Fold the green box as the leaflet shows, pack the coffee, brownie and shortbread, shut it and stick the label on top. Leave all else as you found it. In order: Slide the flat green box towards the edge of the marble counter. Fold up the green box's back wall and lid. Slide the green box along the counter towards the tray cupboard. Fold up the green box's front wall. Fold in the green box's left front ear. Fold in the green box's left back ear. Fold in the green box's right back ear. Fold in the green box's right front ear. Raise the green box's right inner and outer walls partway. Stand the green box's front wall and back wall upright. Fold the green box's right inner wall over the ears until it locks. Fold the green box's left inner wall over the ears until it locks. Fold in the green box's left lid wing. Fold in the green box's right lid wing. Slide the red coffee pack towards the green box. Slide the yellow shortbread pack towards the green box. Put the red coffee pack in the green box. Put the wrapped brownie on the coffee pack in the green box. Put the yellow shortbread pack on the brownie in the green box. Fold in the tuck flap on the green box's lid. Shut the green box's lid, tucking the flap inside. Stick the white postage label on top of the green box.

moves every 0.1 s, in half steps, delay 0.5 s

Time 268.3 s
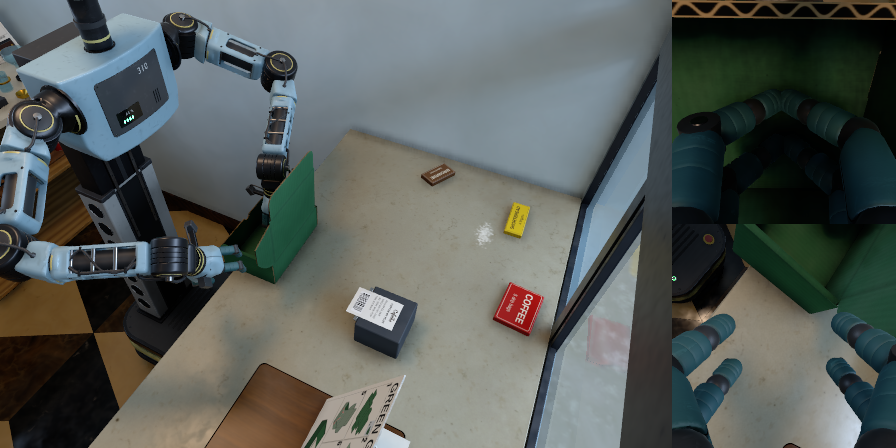C548 R442719413523580555594466509063t518460631i519540631m481540631r481460631e353677389 L465754477501600499544500590000t519503630i519493630m481495630r481506630e466676551

R572498470537538516500
R601498490528528506500
R622496516517520496500
R622496556510508493500
R603498585506500496500e579492544
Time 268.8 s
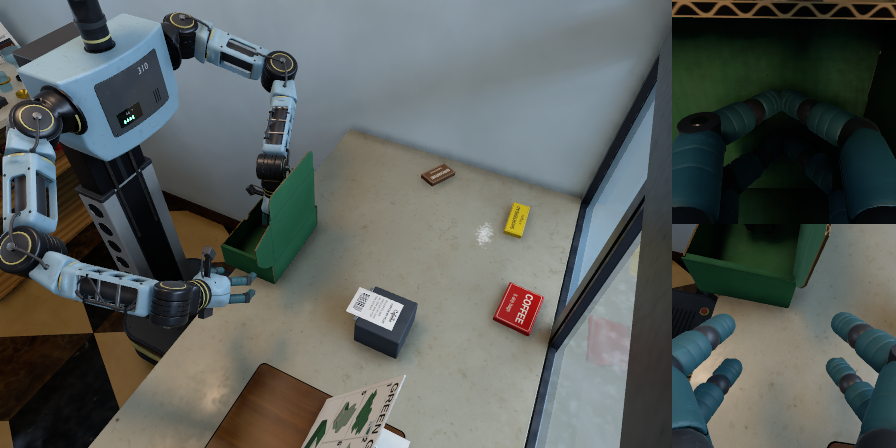C548 R450719402533563570593489466063t518460631i519540631m481540631r481460631e360680392 L465754477501600499544500590000t519503630i519493630m481495630r481506630e466676551

R566500573
R533500543
hold
R505500504
hold
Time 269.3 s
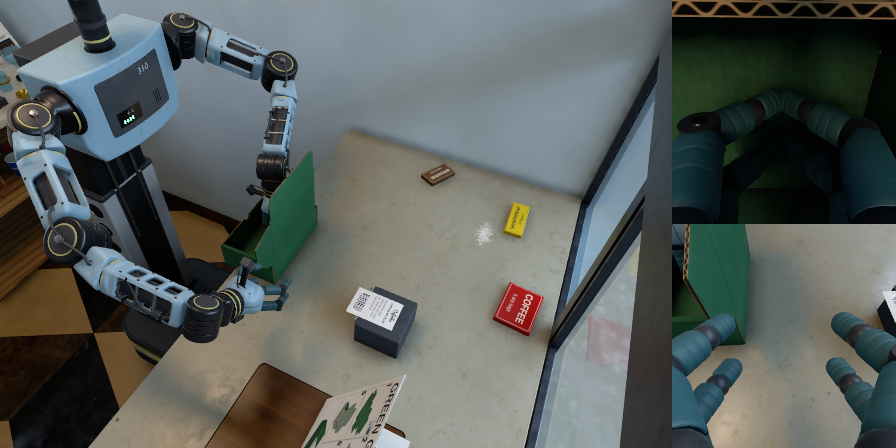C548 R471717405543551575587499451063t518460631i519540631m481540631r481460631e380680399 L465754477501600499544500590000t519503630i519493630m481495630r481505630e466676551

hold
R480502511500502500500
R454502521502506501500
R432502529502508501500
R426502535502510501500
R428506540502514501500
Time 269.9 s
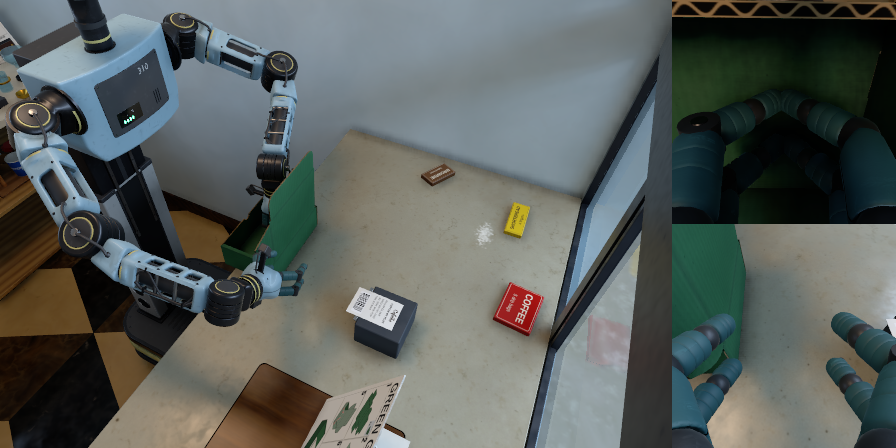C548 R476717412542550575588499452063t518460631i519540631m481540631r481460631e385680403 L465754477501600499544500590000t519503630i519493630m481495630r481505630e466676551

R433512549502520501500
R446512553502524501500
R462508557502524501500t501500500i500499500m500499500r500501500
R483502558502522501500t500505500i500491500m500491500r500510500
R502496560502518501500t500507499i500484498m500484498r500517498e475490493
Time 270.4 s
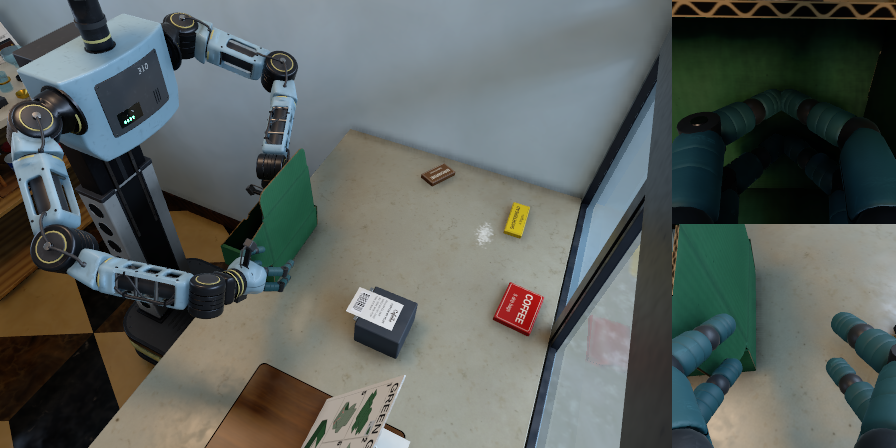C548 R467718416546550573585499448063t518460631i519540631m481540631r481460631e370685397 L465754477501600499544500590000t519503630i519493630m481495630r481505630e466676551

R520490555t500508499i500481497m500481497r500519497
R530488546t501497501i500499500m500500501r500499500
R536490538t501492502i500506501m500506501
R537492530t501493502i500505501m500505501r500494501
R535496524r500499501
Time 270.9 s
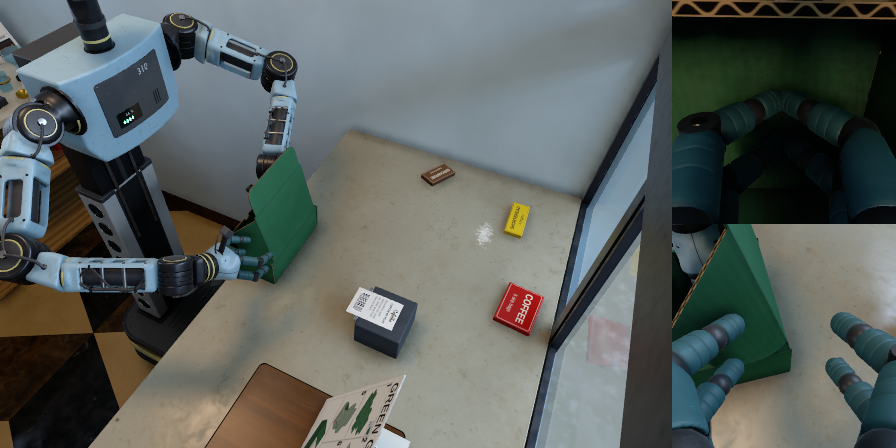C548 R457719425557550565575499434054t518468630i519538631m481538631r481463631e350686393 L465754477501600499544500590000t519503630i519493630m481495630r481506630e466676551

R532496521t500503500i500497500m500496500r500503500
R527498518i500495499m500495499r500505499
R521500516t500508498i500488498m500488498r500511498
R518502514t500509498i500487497m500487497r500513497
R517502512t500505499i500494499m500493499r500506499
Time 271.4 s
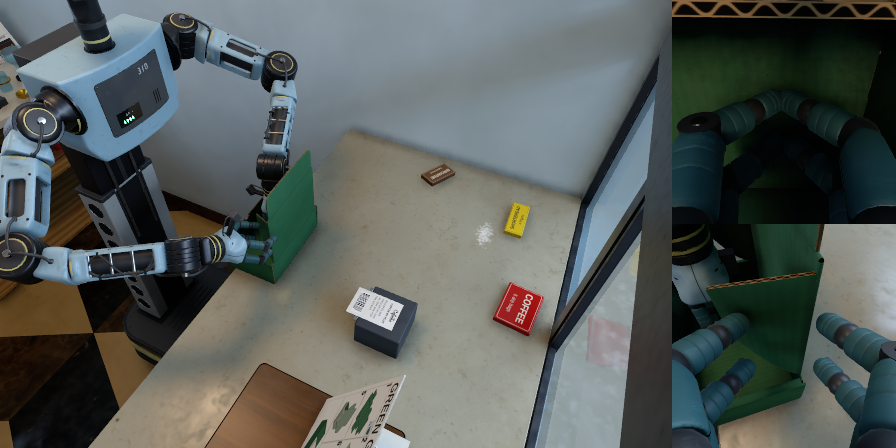C548 R461717434560550563572500431045t519468631i519530631m481531631r481470631e353686393 L465754477501600499544500590000t519503630i519493630m481495630r481505630e466676551

R517502512t500507499i500494499m500491498r500506499
R515502511t500507499i500494499m500491498r500506499
R513502510500502500500t500507499i500492499m500490498r500507499
R511502509t500507499i500492498m500489497r500508498
R509500508t500508499i500492498m500488497r500508498
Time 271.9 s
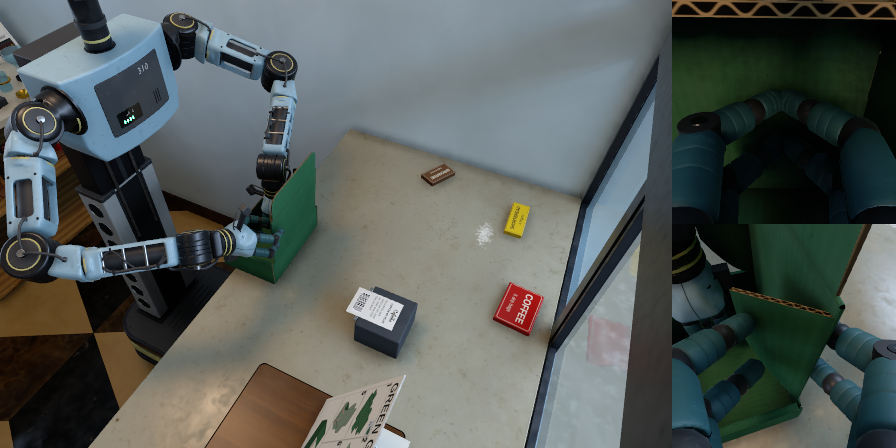C548 R466717438560550563572500431029t519474630i519520629m481523630r481479629e358687395 L465754477501600499544500590000t519503630i519493630m481495630r481505630e466676551

R508500508t500508498i500492497m500488496r500508497
Rt500508498i500491497m500487496r500508498
R501500507t500509497i500490496m500486495r500507497
Rr500506498
Rt500506498i500493497m500490496r500504498
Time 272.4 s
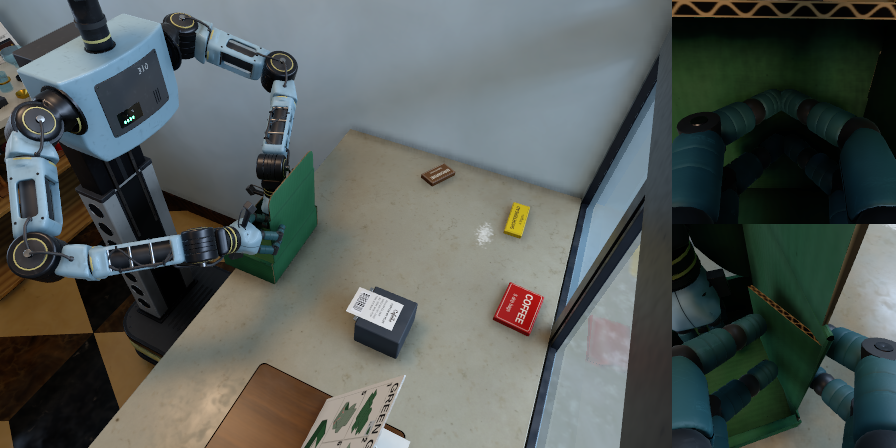C548 R468717440560550562572500431013t519482629i519512628m481516629r481489628e360688396 L465754477501600499544500590000t519503630i519493630m481495630r481505630e466676551

R501502503t500502500i500498499m500496499r500501500
R497502497t500499500i500501500m500501500r500499500
R493500490t500497500i500503500m500503500r500497500
R489500484t500495500i500505500m500505500r500495500
R487500479t500481501i500523502m500519501r500478503
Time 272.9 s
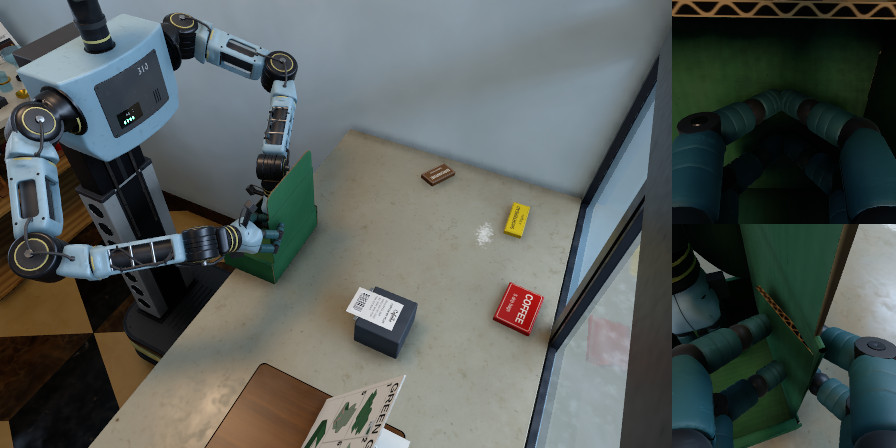C548 R469717440560550562572499431006t518485629i519508627m481513629r481494626e360688396 L465754477501600499544500590000t519503630i519493630m481495630r481506630e466676551

R486502476t500473500i500534502m500528500r500471504
R484502478t500473499i500528501m500522500r500475503
R481504479t501481498i500513500m500510500r500485501
R471506476i500502501r500492501
R463510470t500497500m500499501
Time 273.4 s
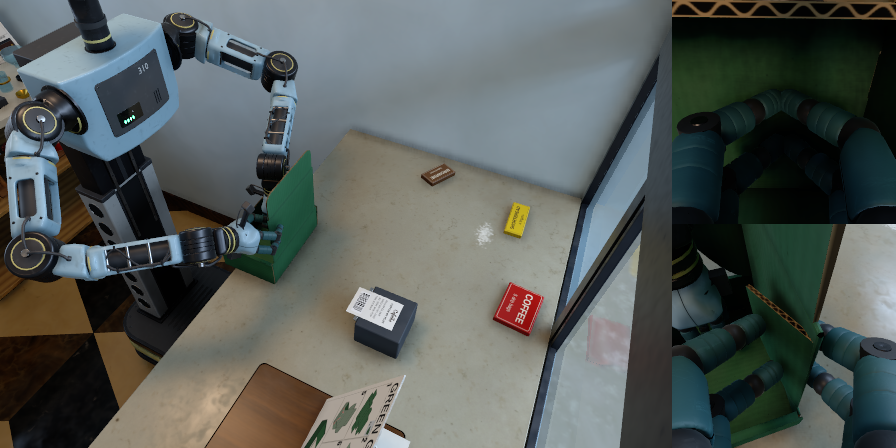C548 R467717439560550562572500431018t518479630i519513628m481518630r481490627e359687395 L465754477501600499544501590000t519503630i519493630m481495630r481505630e466676551

R461512450500496500500t500506502
R464512432500494500500t500510502r500499500
R477508442500494500500t500510501
Rt500507501
Rt500504500
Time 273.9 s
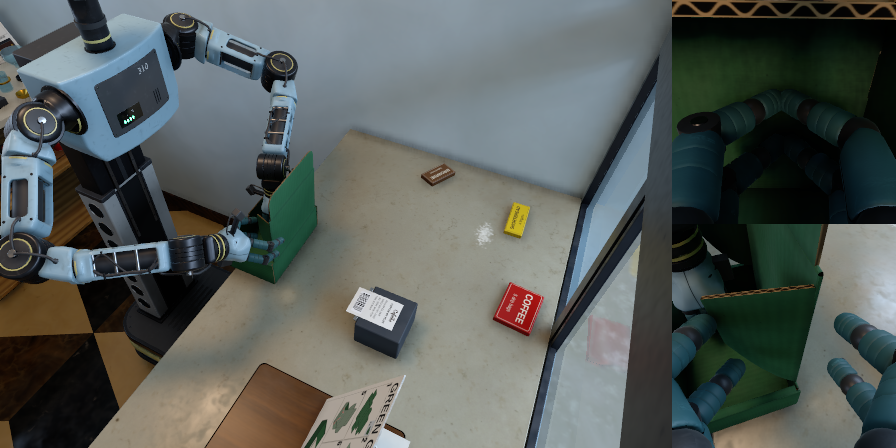C548 R462717433560550562572500430077t519447629i519541631m481541631r481462631e354686394 L465754477501600499544500590000t519503630i519493630m481495630r481505630e466676551

hold
R504502502
hold
hold
hold
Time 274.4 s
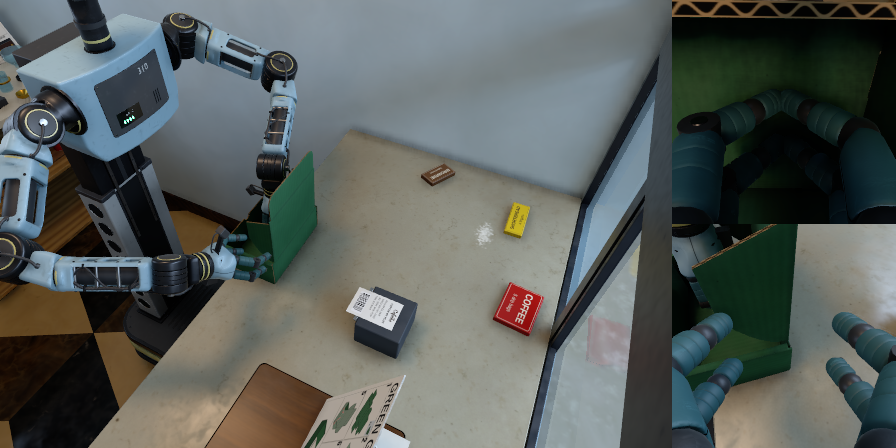C548 R456719423559550564574499433065t519459631i519540631m481540631r481460631e348685393 L465754477501600499544500590000t519503630i519493630m481495630r481505630e466676551

R506504501
R509504500
hold
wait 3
L499504488490500498500
L498482471481500494500m500519490
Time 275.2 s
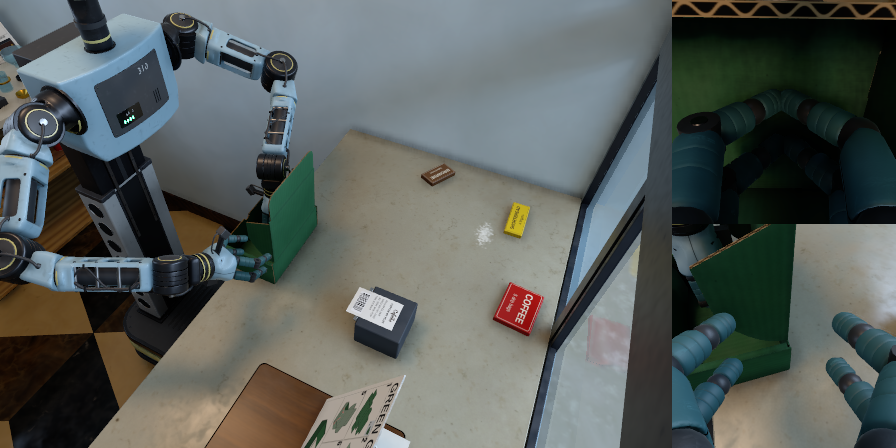C548 R456719423559550564574500433064t519460631i519540631m481540631r481460631e349685393 L465754477501600499544500590000t519503630i519493630m481495630r481505630e466676551

L504476451479502484500t500498498i500507496m500508495r500491495
L510476443483500473500t500516501i500489500m500488500r500512500
L513484445489500467500t500528501i500476501m500474500r500526500e496488455
L517492446491498466500i500475502m500474501r500526501
L526500450495498472500t500515500
L536506453496498479500i500492500
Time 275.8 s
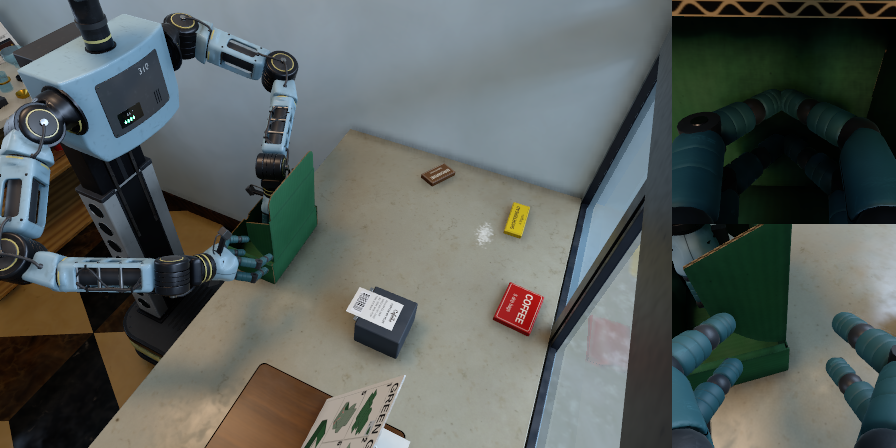C548 R457720423558550564574500433064t519460631i519540631m481540631r481460631e349685393 L465754476502600495544503590000t519503630i519493630m481495631r481505631e466676551

L557506455
L574504456
L578500462499502497500
L566494468
L538470484
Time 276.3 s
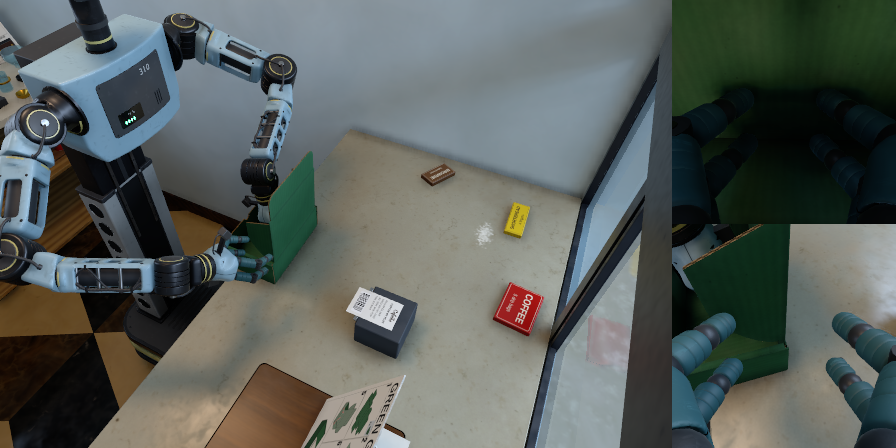C548 R457719423559550564574500433064t519460631i519540631m481540631r481460631e348685393 L469751463523597487545501589044t519531631i519470631m481470631r481530631e465674543

L510448498
L495450507
hold
hold
hold
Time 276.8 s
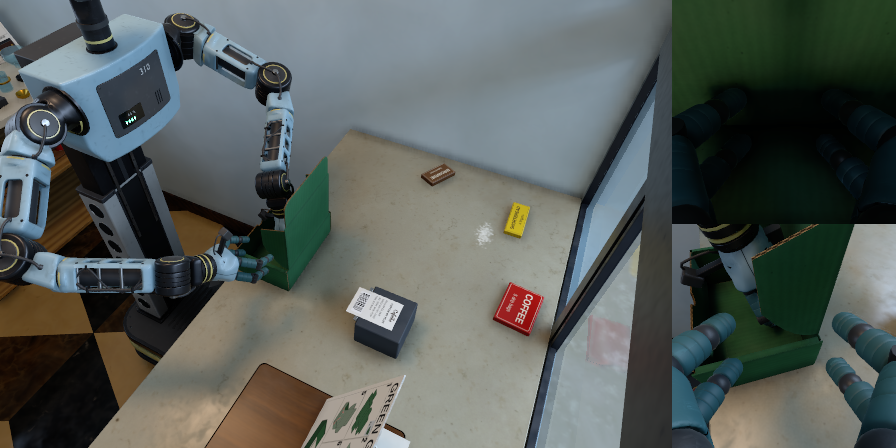C548 R457719423558550564574500433064t519460631i519540631m481540631r481460631e349685393 L483751454528595487545499589049t519533631i519467631m481467631r481533631e462675534

hold
hold
hold
L497498507
L496498509
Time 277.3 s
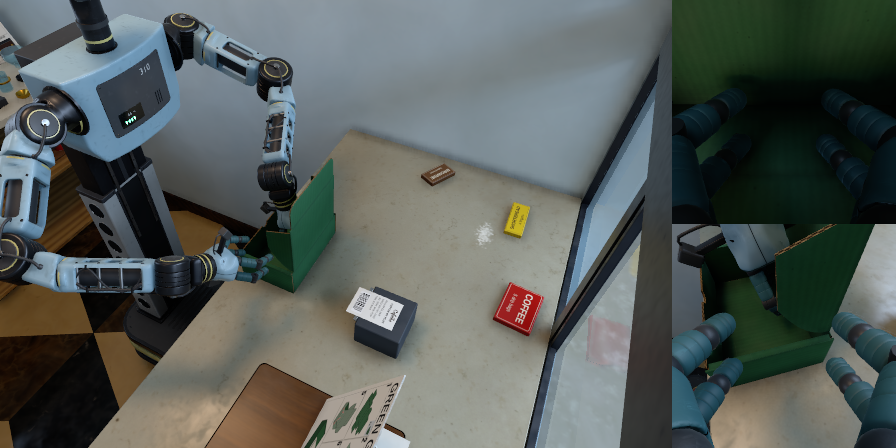C548 R457719423558550564574500433064t519460631i519540631m481540631r481460631e348685393 L484744454528595486545500589050t519533631i519467631m481467631r481533631e463672535

hold
hold
hold
R477494488 L479474513502500505500e508482508
R456490472 L460448522504502511500
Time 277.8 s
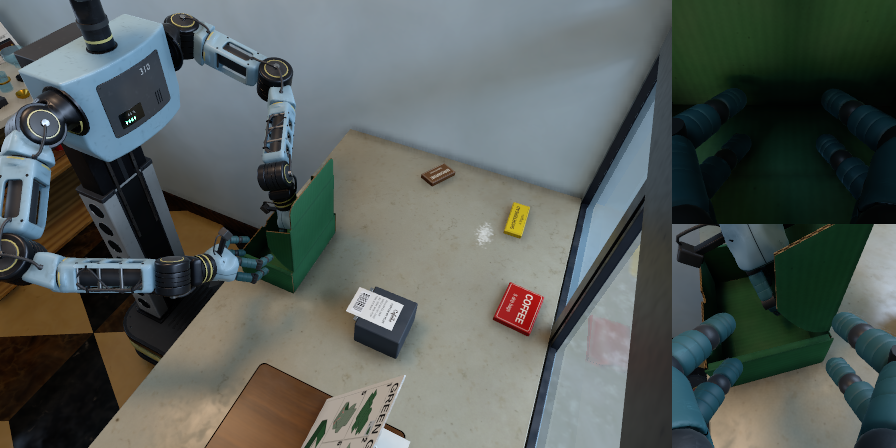C548 R457719423558550564574500433064t519460631i519540631m481540631r481460631e348685393 L484744454528595486545500589050t519533631i519467631m481467631r481533631e463672535

R437486459 L447428531506502511500
R435484458e451464487 L444420537505500509500
R454488471 L450418539
R476494485 L458414545t500506500i500494500m500494500r500506500
L478406565497498497500t500518500i500482500m500482500r500518500
L496392588494496489500t500528500i500472500m500471500r500529500
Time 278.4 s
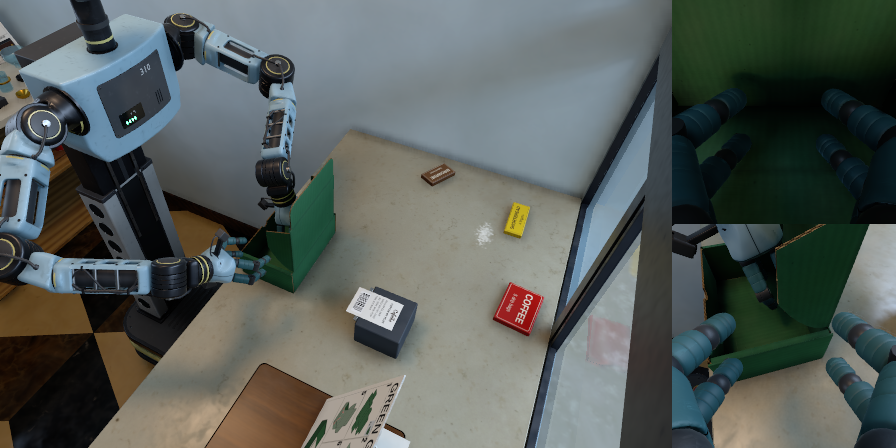C548 R454719421558550564574500433064t519460631i519540631m481540631r481460631e346684392 L481741455526596487546500589050t519533631i519467631m481467631r481533631e464669537

L514386607490492483500t500523501i500474500m500474500r500526500e513444609
L524386615490490478500t500515500i500482499m500482499r500518499
L538390617489484475500t500507499
L550396616490480474500
L566406614489472471500
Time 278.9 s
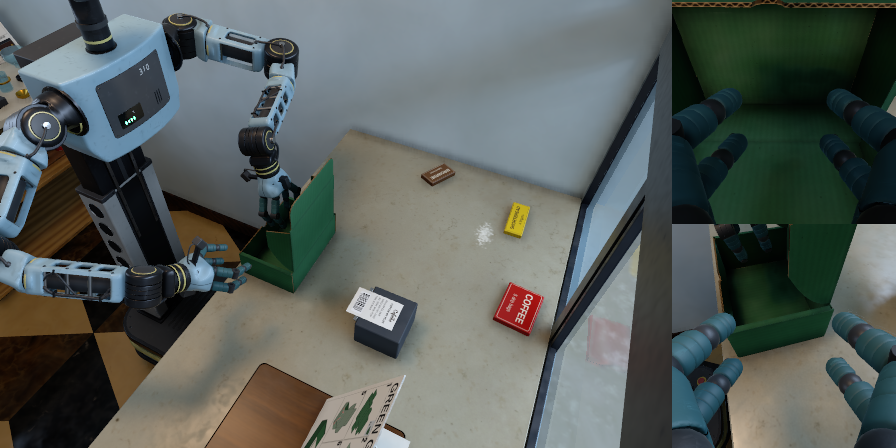C548 R446717414559550564574500433064t519460631i519540631m481540631r481460631e338678390 L472723464523597488545500589063t519540631i519461632m481461632r481539631e468662546

L577416613490466467500
L592428608491458466500
L602438606494452464500e472482564
L610446603497448466500
L614450603499448467500
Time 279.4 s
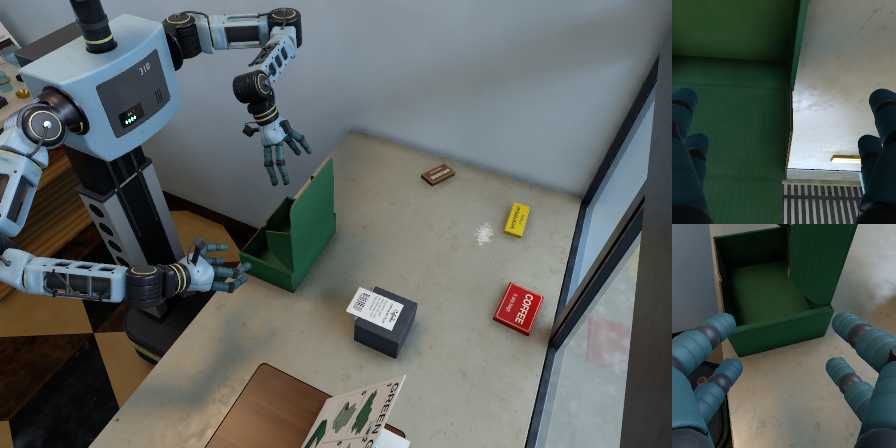C548 R446717415559550564574500433064t519460631i519540631m481540631r481460631e338678390 L478700486539590483538501592112t519566631i519434631m481434631r481566631e469652571

L617452602502448470500
L616452604503452473500
L613450605505454474500
L612448608506458476500
L609448609505460478500
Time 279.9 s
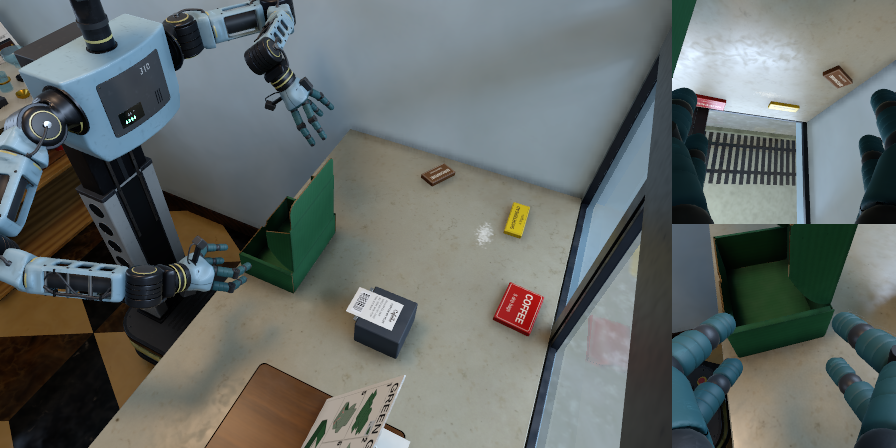C548 R446717415558550564574500433064t519460631i519540631m481540631r481460631e339678390 L497685509563578493510501599112t519566631i519434631m481434631r481566631e463648589

L603450604506464481500e495488507
L572464575504476486500e497488501
L536478542e502496496
L511490516e501498498
Le501498498
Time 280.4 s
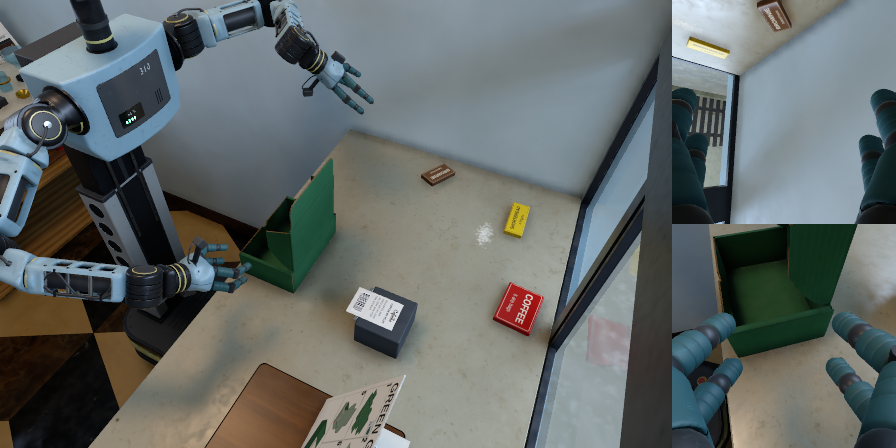C548 R446717415558550564574500433064t519460631i519540631m481540631r481460631e338678390 L522675530574565518477500597112t519566631i519434631m481434631r481566631e460648594

L499498502501498498500
hold
hold
hold
hold
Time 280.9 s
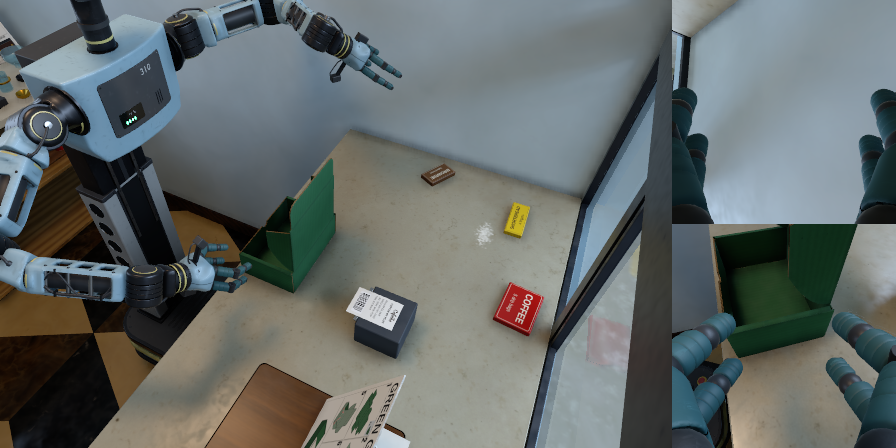C548 R446717415558550564574500433064t519460631i519540631m481540631r481460631e338678390 L536668545575558531461500592112t519566631i519434631m481434631r481566631e459646595

hold
R495498502 L496498500
R493496501
hold
hold
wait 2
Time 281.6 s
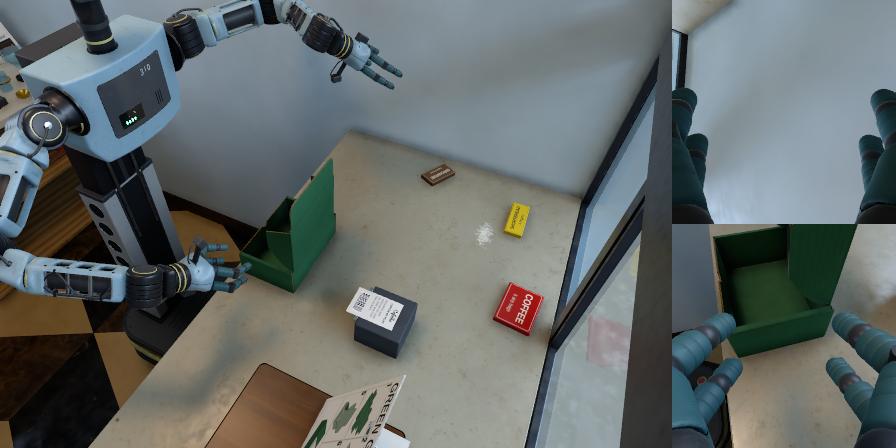C548 R446717415558550564574500433064t519460631i519540631m481540631r481460631e338679390 L536668545575557532460500592112t519566631i519434631m481434631r481566631e459646595

B500501497
B499504491
B499507483
L498498504 B498510475
B498513468
B498517461
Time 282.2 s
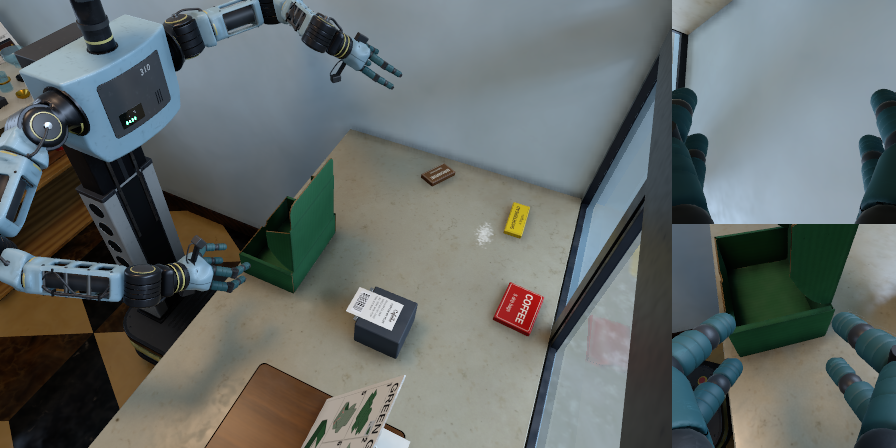C548 R445717415558550564574500433064t519460631i519540631m481540631r481460631e338678390 L536668545575557532460500592112t519566631i519434631m481434631r481566631e459646595

B498520454
B497522447
B496524441
B496526436
B497528432
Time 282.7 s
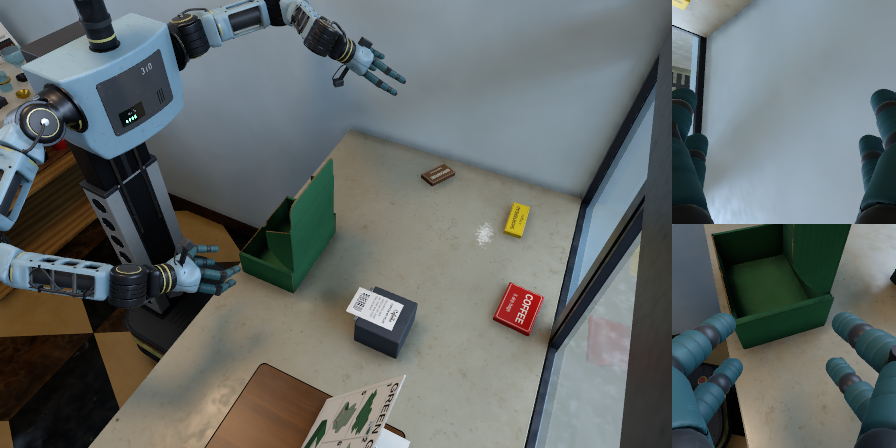C548 R439717413563550560569500428064t519460631i519540631m481540631r481460631e330678396 L539668536577557527467500594112t519566631i519434631m481434631r481566631e466646591

B497530427
B497532423
B496534420
B496534418
R498498504 B496535416
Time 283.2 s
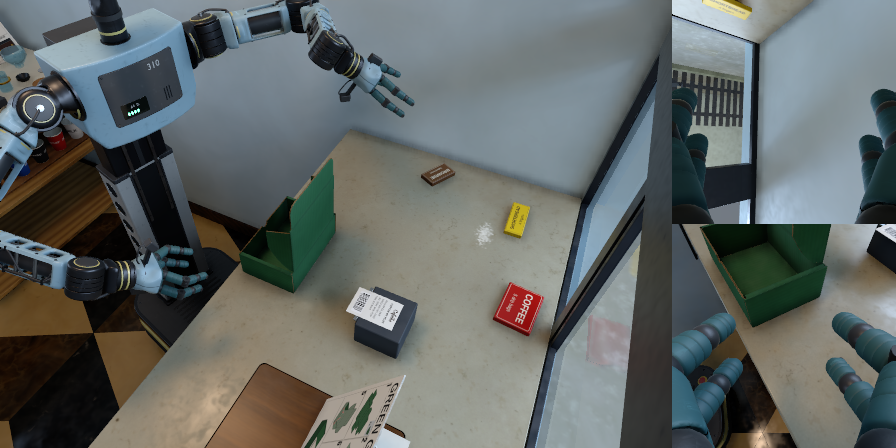C548 R422717410574550546553500415064t519460631i519540631m481540631r481460631e312678415 L544668510581557511487500599112t519566631i519434631m481434631r481566631e484646579

B497535415
B496535415
L500500500 B496535416
B496535417
B497534419
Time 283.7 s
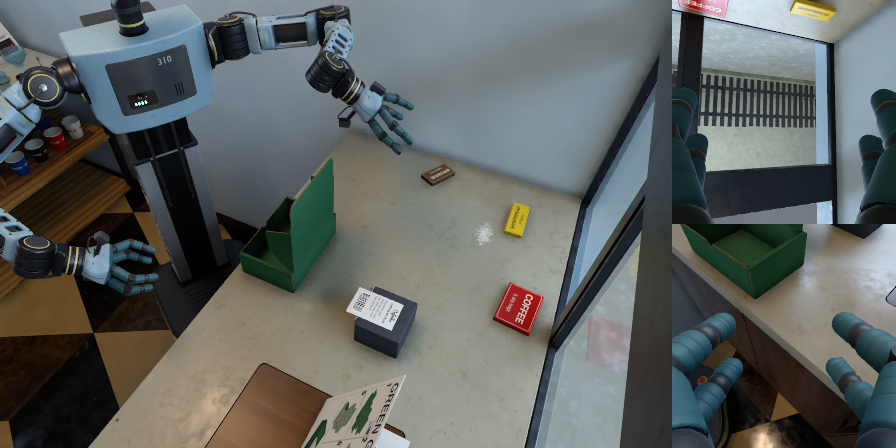C548 R397717412584550523526500404064t519460631i519540631m481540631r481460631e293678449 L543668473581557487516500599112t519566631i519434631m481434631r481566631e505646556

B497532422
B497531425
B496529429
B496527434
B497525439
